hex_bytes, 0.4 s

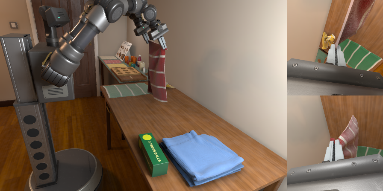R 132 137 1056, 47 86 20, -77 51 -37, 3. L 39 136 1270, 47 86 20, -72 51 -47, 3. Base. Camera 1353, 2 41 91, 100 -6 0

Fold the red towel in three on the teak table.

81A631AB59E0813803FFF84F63AAB09DA84B7FAFDD800800800
